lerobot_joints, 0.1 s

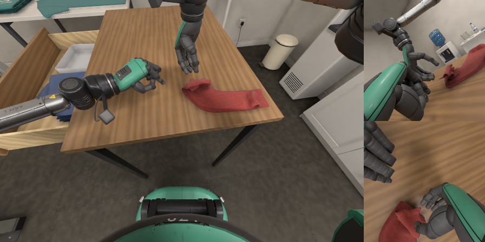R joints 116 15 -100 69 103 -88 18, 548 -31 904, -49 -33 -80, 66 46 -59, 37, tips 15 21 124, 21 72 126, 4 73 125, -12 73 122, -27 74 110. L joints 64 73 -70 126 -26 2 97, 500 69 891, 41 -58 -70, -42 57 -71, 0, tips 21 -44 81, 17 -48 125, 6 -44 74, -10 -40 66, -22 -39 60. Torso joints 162. Base. Head 0 46. Camera 177 0 1186, 51 0 -86, 0 -100 0
{"right_j1.pos": 115.5, "right_j2.pos": 15.1, "right_j3.pos": -99.7, "right_j4.pos": 68.7, "right_j5.pos": 103.4, "right_j6.pos": -87.6, "right_j7.pos": 17.6, "right_grip.pos": 38, "right_thumb_x.pos": 15.1, "right_thumb_y.pos": 20.9, "right_thumb_z.pos": 124.4, "right_index_x.pos": 21.2, "right_index_y.pos": 72.4, "right_index_z.pos": 125.7, "right_middle_x.pos": 4.1, "right_middle_y.pos": 72.7, "right_middle_z.pos": 125.0, "right_ring_x.pos": -12.5, "right_ring_y.pos": 72.6, "right_ring_z.pos": 122.0, "right_little_x.pos": -27.3, "right_little_y.pos": 74.5, "right_little_z.pos": 109.6, "left_j1.pos": 63.9, "left_j2.pos": 72.5, "left_j3.pos": -69.6, "left_j4.pos": 126.1, "left_j5.pos": -26.0, "left_j6.pos": 1.6, "left_j7.pos": 96.8, "left_grip.pos": 0, "left_thumb_x.pos": 21.1, "left_thumb_y.pos": -44.2, "left_thumb_z.pos": 80.8, "left_index_x.pos": 17.5, "left_index_y.pos": -48.1, "left_index_z.pos": 124.7, "left_middle_x.pos": 6.1, "left_middle_y.pos": -43.8, "left_middle_z.pos": 74.4, "left_ring_x.pos": -10.0, "left_ring_y.pos": -39.9, "left_ring_z.pos": 66.4, "left_little_x.pos": -22.1, "left_little_y.pos": -38.7, "left_little_z.pos": 59.5, "t1.pos": 161.9, "forward.pos": 0.0, "left.pos": 0.0, "turn_left.pos": 0.0, "pan.pos": 0.1, "tilt.pos": 45.9}

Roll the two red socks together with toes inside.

{"right_j1.pos": 113.4, "right_j2.pos": 8.9, "right_j3.pos": -100.6, "right_j4.pos": 58.4, "right_j5.pos": 104.8, "right_j6.pos": -92.8, "right_j7.pos": 13.6, "right_grip.pos": 38, "right_thumb_x.pos": 15.2, "right_thumb_y.pos": 20.9, "right_thumb_z.pos": 124.4, "right_index_x.pos": 21.1, "right_index_y.pos": 72.5, "right_index_z.pos": 125.7, "right_middle_x.pos": 4.1, "right_middle_y.pos": 72.8, "right_middle_z.pos": 125.0, "right_ring_x.pos": -12.5, "right_ring_y.pos": 72.6, "right_ring_z.pos": 122.0, "right_little_x.pos": -27.4, "right_little_y.pos": 74.6, "right_little_z.pos": 109.6, "left_j1.pos": 63.9, "left_j2.pos": 72.5, "left_j3.pos": -69.6, "left_j4.pos": 126.1, "left_j5.pos": -26.0, "left_j6.pos": 1.6, "left_j7.pos": 96.8, "left_grip.pos": 0, "left_thumb_x.pos": 21.1, "left_thumb_y.pos": -44.1, "left_thumb_z.pos": 80.8, "left_index_x.pos": 17.5, "left_index_y.pos": -47.9, "left_index_z.pos": 124.7, "left_middle_x.pos": 6.2, "left_middle_y.pos": -43.1, "left_middle_z.pos": 74.7, "left_ring_x.pos": -10.0, "left_ring_y.pos": -40.2, "left_ring_z.pos": 66.6, "left_little_x.pos": -22.3, "left_little_y.pos": -38.4, "left_little_z.pos": 59.5, "t1.pos": 161.9, "forward.pos": 0.0, "left.pos": 0.2, "turn_left.pos": 0.0, "pan.pos": 0.1, "tilt.pos": 45.8}
